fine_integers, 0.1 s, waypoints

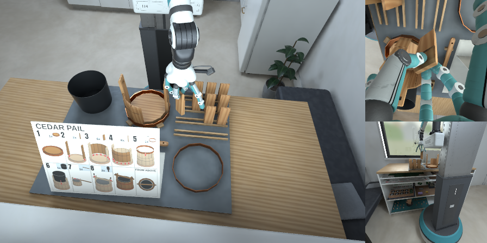R 618 129 1085, -5 -5 -100, 62 -78 0, 8, tips 0 -12 146, 96 -31 142, 6 10 147, -7 11 146, -97 -31 142. Base. Camera 1164 150 1704, -56 -1 -83, -3 100 2
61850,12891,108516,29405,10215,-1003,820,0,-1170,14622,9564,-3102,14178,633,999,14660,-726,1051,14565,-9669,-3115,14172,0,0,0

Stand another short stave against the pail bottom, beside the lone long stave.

62665,9152,108899,31078,4045,-1229,0,0,100,13887,8964,-2902,14478,116,-82,14036,-209,213,13985,-9269,-3015,14371,-20,-49,0
